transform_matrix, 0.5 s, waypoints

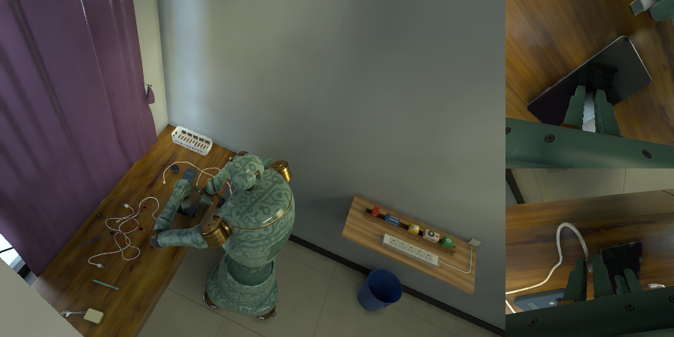R 373 24 317, 26 11 -96, -42 91 -1, 10. L 439 114 275, 0 0 -100, -91 42 0, 14. Base. Camera -391 815 2120, 32 -52 -80, -75 -65 12
right matrix: -0.869 -0.420 0.259 0.373 -0.405 0.907 0.114 0.024 -0.283 -0.006 -0.959 0.317; gripper: 0.010
left matrix: -0.416 -0.909 0.003 0.439 -0.909 0.416 0.000 0.114 -0.001 -0.002 -1.000 0.275; gripper: 0.014
base: 0.000 0.000 0.000

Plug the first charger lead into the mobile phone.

right matrix: -0.870 -0.421 0.259 0.349 -0.405 0.907 0.114 0.055 -0.283 -0.005 -0.959 0.299; gripper: 0.005
left matrix: -0.416 -0.909 -0.004 0.436 -0.909 0.416 -0.003 0.113 0.004 0.003 -1.000 0.264; gripper: 0.015
